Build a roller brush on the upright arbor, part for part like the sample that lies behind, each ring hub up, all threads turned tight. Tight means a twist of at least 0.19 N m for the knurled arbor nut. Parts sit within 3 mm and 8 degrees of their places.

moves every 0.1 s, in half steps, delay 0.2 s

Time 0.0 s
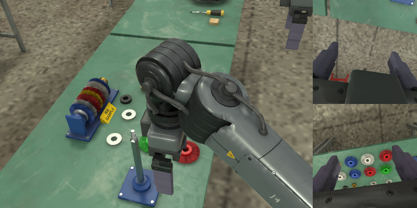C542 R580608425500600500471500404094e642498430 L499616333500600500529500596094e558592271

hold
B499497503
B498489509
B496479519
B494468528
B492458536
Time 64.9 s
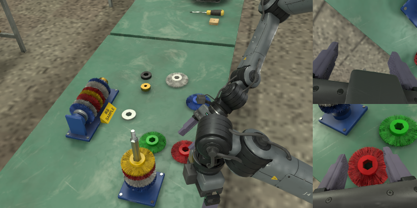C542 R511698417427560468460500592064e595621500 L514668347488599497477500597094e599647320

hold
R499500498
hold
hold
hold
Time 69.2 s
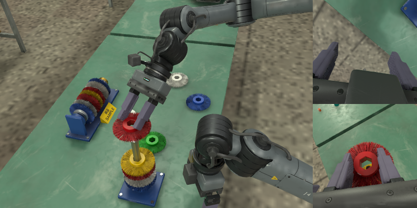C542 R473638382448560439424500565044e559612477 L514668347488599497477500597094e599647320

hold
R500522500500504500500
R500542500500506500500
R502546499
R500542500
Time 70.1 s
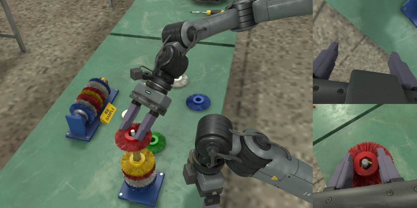C542 R472649383447560441426500567044e561616477 L514668347488599497477500597094e599647320

R500568500
R500566500
R500552500
R500536500500500500517
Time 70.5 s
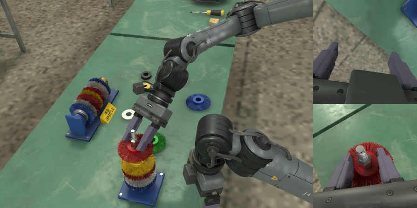C542 R473661383447560441426500567044e563621477 L514668347488599497477500597094e599647320

R500516500
hold
R500500500
hold
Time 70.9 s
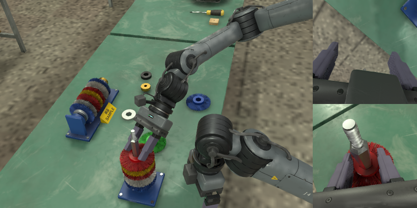C542 R473670383447560441426500567044e565624475 L514668347488599497477500597094e599647320

hold
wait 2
R514494517
R531488534500502500507
R544486560500504500500
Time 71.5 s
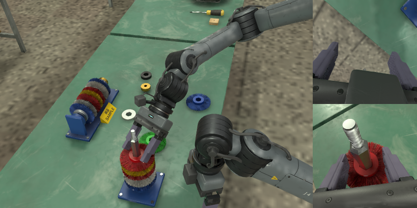C542 R473670383447560441426500567061e565624475 L514668347488599497477500597094e599647320

R548488576500506500508
R533498589500514500500
R515512599500524500500
R498522603500530500500
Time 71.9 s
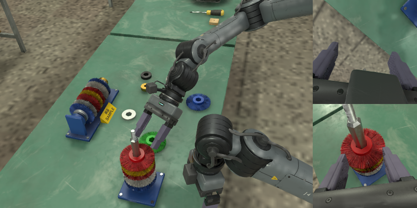C542 R481667394445560443428500569069e573619488 L514668347488599497477500597094e599647320

R489526604500534500500
R488528606500534500500
R488526606500534500500
R488526606500536500500
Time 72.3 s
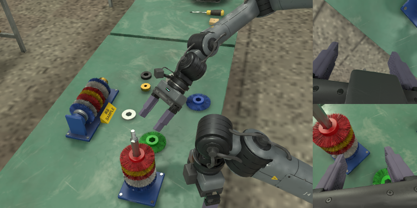C542 R482671417434561456444500583069e583613498 L514668347488599497477500597094e599647320

R488528606501536502500
R491528606501534502500
R492528608500534500500
R491528606500536500500
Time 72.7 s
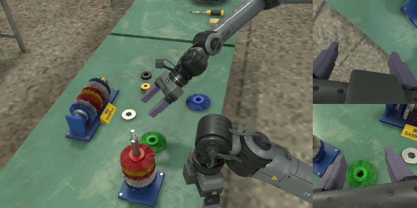C542 R479677440424560475468500595069e588609503 L514668347488599497477500597094e599647320

R491528606500536500500
R492528605500534500500
R493528607500534500500
R493526607500536500500
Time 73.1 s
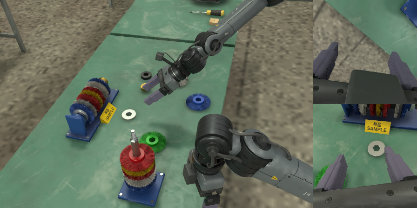C542 R477683464420560495494500600069e591607505 L514668347488599497477500597094e599647320

R494528604500536500500
R492528605501536502500
R495526605502534499500
R495526605502534499500
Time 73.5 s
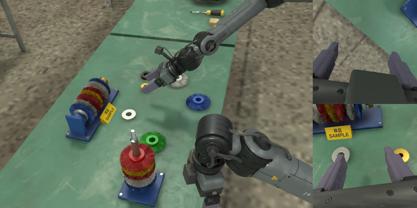C542 R476689487422560516520501598069e592609504 L514668347488599497477500597094e599647320

R495526605500534500500
R497528602500534500500
R497526597500534500500
R495522581500528500500
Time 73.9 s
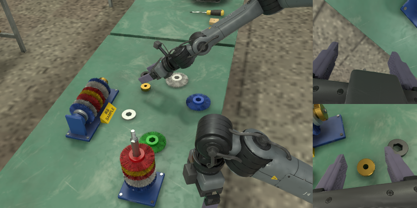C542 R475695510429560536545500589069e590614501 L514668347488599497477500597094e599647320

R498516560500520500500
R501508533502512499500
R501502512
hold
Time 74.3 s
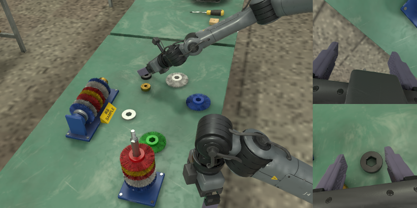C542 R474700528438561549562501578069e586620496 L514668347488599497477500597094e599647320

hold
hold
hold
R495518503
R492534506
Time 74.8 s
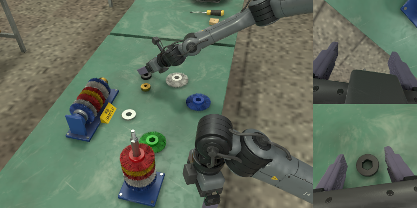C542 R474700530439560551564500577069e585621495 L514668347488599497477500597094e599647320

R493538505
R495532503501500502472
R498524501
R500512500
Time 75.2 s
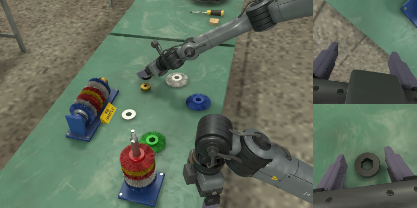C542 R472706531439560551564500577069e582625491 L514668347488599497477500597094e599647320

hold
hold
R501500502500500500478
hold
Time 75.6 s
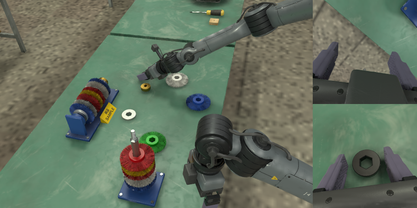C542 R472709531438560551564500577059e581627488 L514668347488599497477500597094e599647320

R500496500
R499478498
R499456491500498500500
R499442467499488498500
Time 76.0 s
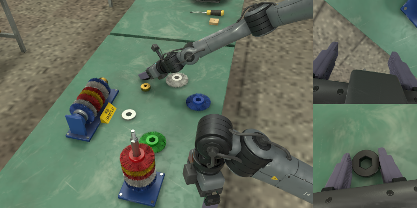C542 R472709531438560551564500577048e581627488 L514668347488599497477500597094e599647320

R497438436499480498500
R497442415500474500500
R496450403498470501500
R496454399498466501500
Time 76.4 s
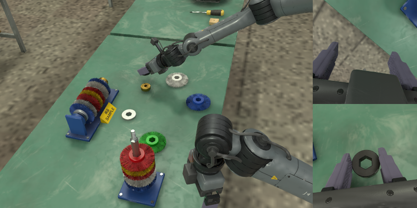C542 R472697524435560546558499582048e586619497 L514668347488599497477500597094e599647320

R496454399500466500500
R496454399500468500500
R496454399500468500500
R496454399500468500500
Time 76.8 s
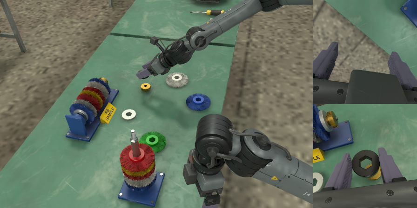C542 R471687502426560530537500593048e590610503 L514668347488599497477500597094e599647320

R497454400500468500500
R498454399497468499500
R498454399497468499500
R499452401500468500500
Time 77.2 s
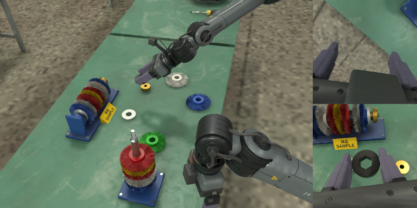C542 R471676480421560511514499599048e590605505 L514668347488599497477500597094e599647320

R499452401500468500500
R499452401500468500500
R501454400500468500500
R501454400500468500500
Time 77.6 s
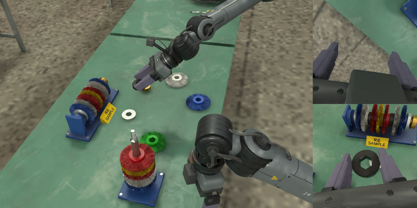C542 R471666458421560492490500599048e588604505 L514668347488599497477500597094e599647320

R501454400500468500500
R501454400499468498500
R501452400499468498500
R502452401500468500500
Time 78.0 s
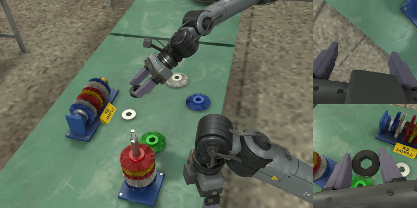C542 R471656436425560473466499594048e583606501 L514668347488599497477500597094e599647320

R502454401500468500500
R504458400500468500500
R503462398500470500500
R503476396500474500500
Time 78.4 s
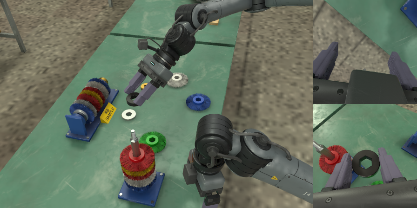C542 R472646414434560456444500583048e574610494 L514668347488599497477500597094e599647320

R503490398499476498500
R504500414499482498500
R501502438498488501500
R502504467
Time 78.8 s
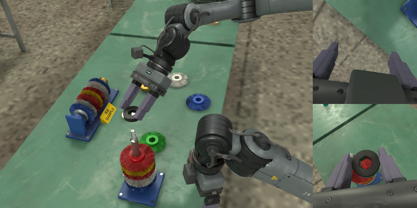C542 R472640391445561443428500570048e563613482 L514668347488599497477500597094e599647320

R500500490500498500500
hold
hold
R500518500500502500500
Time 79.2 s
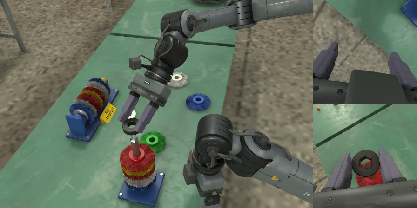C542 R473640383448560440424500566048e560614477 L514668347488599497477500597094e599647320

R500536500
R502544499
R500542500
R500534500
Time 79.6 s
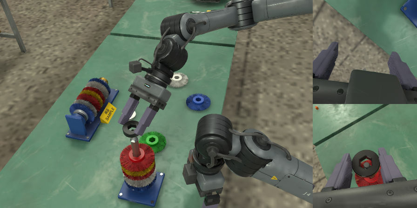C542 R472644383447560440425500566048e560615477 L514668347488599497477500597094e599647320

R500530500
R501536502500502500500
R500546500
R500554500
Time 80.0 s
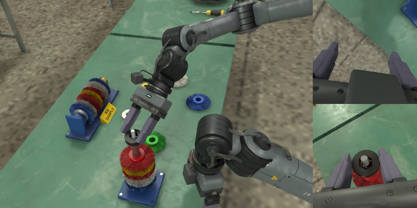C542 R473652383447560440425500566048e562618477 L514668347488599497477500597094e599647320

R500552500
R501542502
R500528500500500500517
R500516500
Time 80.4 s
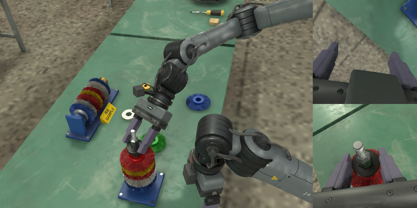C542 R473663383447560440425500567048e564622476 L514668347488599497477500597094e599647320

hold
hold
hold
hold
